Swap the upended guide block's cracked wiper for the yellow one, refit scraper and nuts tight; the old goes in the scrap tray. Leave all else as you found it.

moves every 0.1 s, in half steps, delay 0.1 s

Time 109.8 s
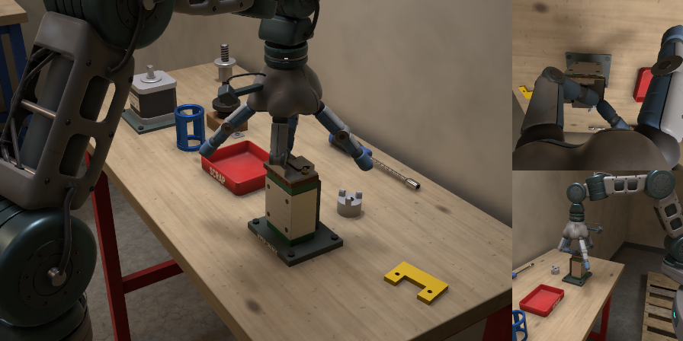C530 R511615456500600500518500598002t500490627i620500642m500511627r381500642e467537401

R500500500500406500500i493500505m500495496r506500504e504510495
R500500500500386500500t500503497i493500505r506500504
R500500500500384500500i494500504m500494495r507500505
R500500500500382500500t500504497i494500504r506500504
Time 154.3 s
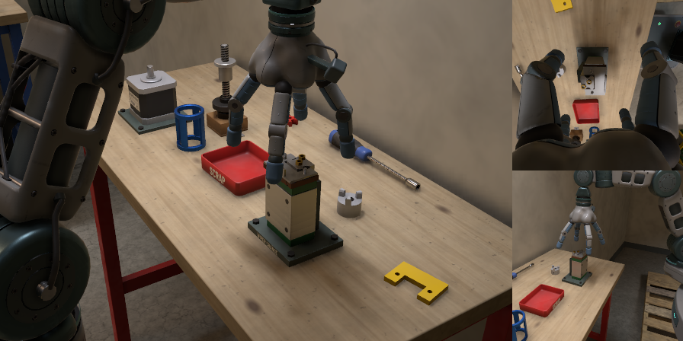C530 R512601449500600500403500523153t500413659i596500656m500585660r404500656e465536394

hold
Rt500503499i493500500m500495499r506500500
R498500499t500512500i488500500m500489500r512500500
Rt500512500i488500500m500489500r512500500
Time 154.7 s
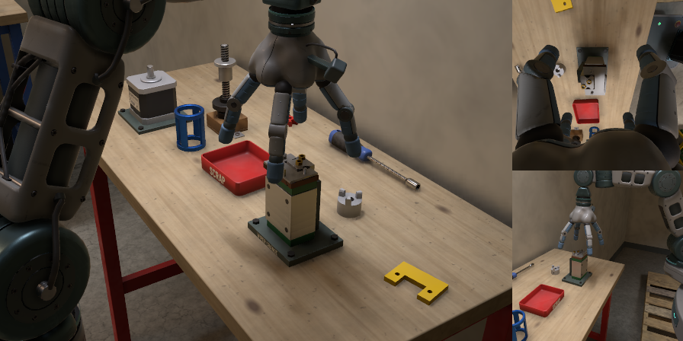C530 R512601449500600500403500523156t500413658i588500658m500588658r411500658e465536394

R498500499t500511500i489500500m500489500r512500500
Rt500511500i489500500m500489500r511500500
R499500497t500511500i489500500m500489500r512500500
R497502497t500511500i489500500m500489500r511500500
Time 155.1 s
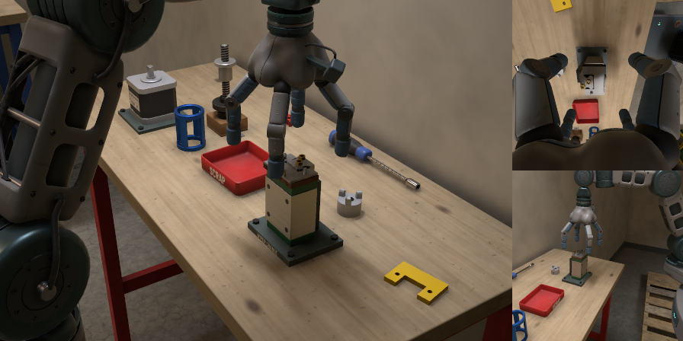C530 R512601449500600500403500523132t500426658i577500658m500576658r424500658e465535394

Rt500511500i489500500m500489500r511500500
R496500499t500511500i489500500m500489500r511500500
R496500499t500511500i489500500m500489500r511500500
R494502498t500511500i489500500m500489500r512500500
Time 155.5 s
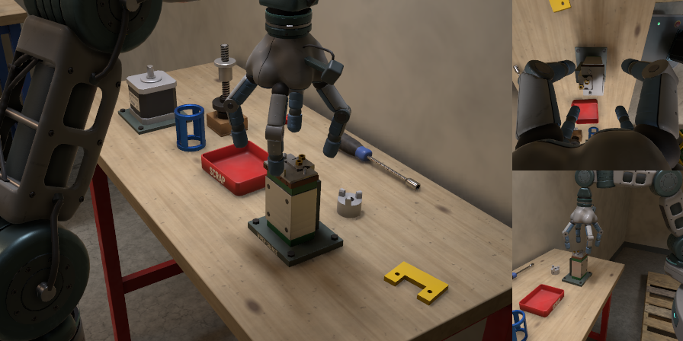C530 R511601448500600500403500523106t500439658i564500658m500564658r437500658e465535393

R494502498t500512500i489500500m500489500r512500500
R496502499t500512500i489500500m500489500r512500500
R497502497t500512500i488500500m500488500r512500500
R497502497t500513500i488500500m500488500r512500500
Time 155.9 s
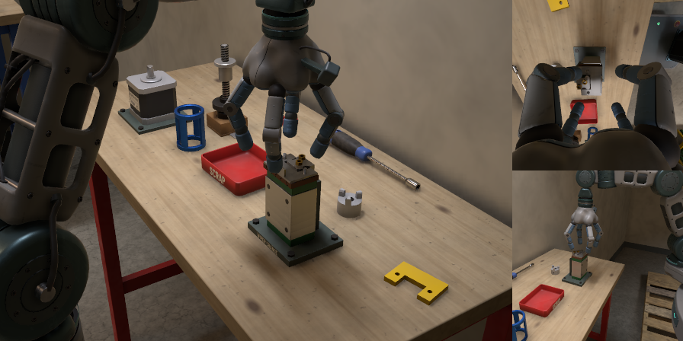C530 R510602448500600500403500523079t500454658i551500658m500551658r450500658e464535393

R496502499t500513500i487500500m500487500r513500500
R496502499t500513500i487500500m500487500r513500500
R496500499t500513500i487500500m500486500r513500500
R496500499t500506499i487500499m500486499r513500499
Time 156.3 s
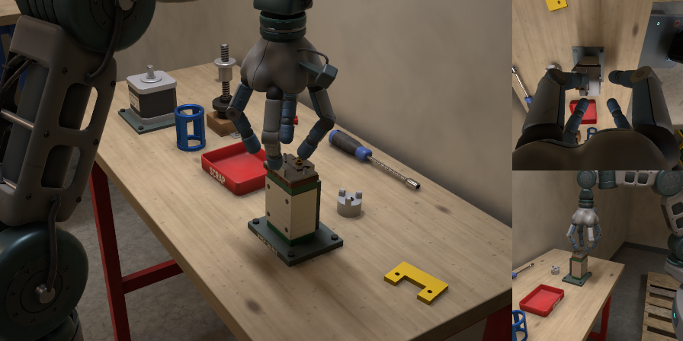C530 R509602447500600500403500523049t500469658i537500658m500537658r465500658e463535392

R496500499t500506499i487500499m500488499r508500499
R496502499i494500500m500494500r506500500
Rt500503500i495500500m500496500r504500500
R498502499t500504498i494500497m500493497r507500497
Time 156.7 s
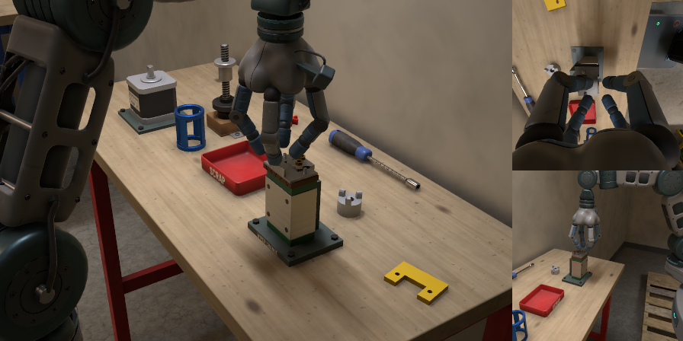C530 R509603447500600500403500523029t500477657i525500658m500524658r475500657e463534391

R500508500t500501500i498500500m500498500r502500500
R501514498t500505498i491500496m500491496r509500496
R501518498t500510496i484500493m500484493r515500493
R500518500t500498501i502500501m500502501r498500501
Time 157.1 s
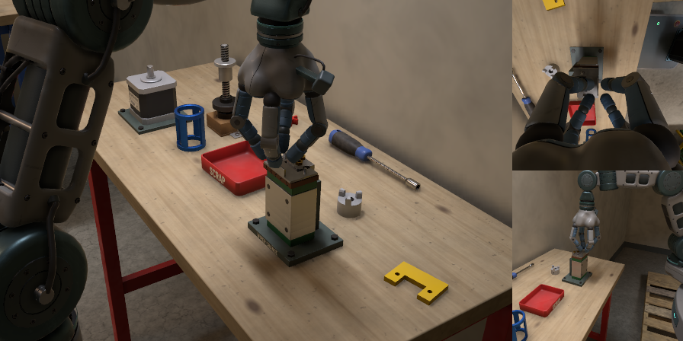C530 R509605447500600500403500523019t500480656i519500655m500518656r481500655e463534391

R500514500
R500510500
R500508500
R500506500
